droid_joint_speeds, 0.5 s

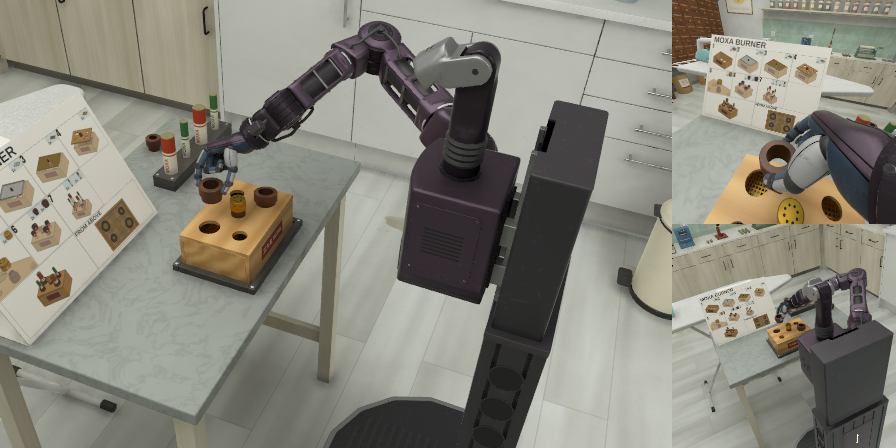R joints 112 39 -110 116 -120 43 -70, 517 7 166, 3 58 -82, 100 -4 0, 28, tips 13 12 104, 13 66 105, 5 38 53, -9 36 47, -18 35 43. Torso joints 557. Base. Camera -91 988 996, 26 -73 -63, -93 -37 5

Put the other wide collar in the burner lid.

[-0.19, -0.10, 0.02, -0.01, -0.22, -0.04, 0.07, 0.84, 0.000, 0.000, 0.000, 0.000, 0.000, 0.000, 0.000, 0.000, 0.000, 0.000, 0.000, 0.000, 0.000, 0.000, 0.000, 0.000, 0.000, 0.000, 0.000]
